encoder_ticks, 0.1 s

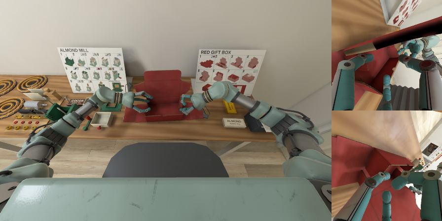R joints 51 45 -64 100 -103 68 108, 476 -96 80, 2 71 -70, -6 70 71, 10, tips 0 1 147, 17 9 109, -16 9 109. L joints 38 42 -48 90 -82 63 -78, 511 101 102, 13 -91 -39, 21 -36 91, 64, tips 0 39 147, 36 -21 147, -34 -19 147. Torso joints 413. Base. Head 0 55. Camera 94 -1 617, 57 0 -82, 0 -100 0
2630,2558,1323,3187,876,2822,3274,10,0,1,147,17,9,109,-16,9,109,2486,2531,1503,3068,1110,2763,1164,64,0,39,147,36,-21,147,-34,-19,147,413,0,0,2048,2047,2675

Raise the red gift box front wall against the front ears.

2627,2555,1320,3182,876,2822,3272,15,0,-9,150,17,10,109,-16,9,109,2470,2523,1509,3041,1124,2778,1047,79,0,39,147,48,-44,146,-34,-19,147,412,0,0,2048,2047,2675
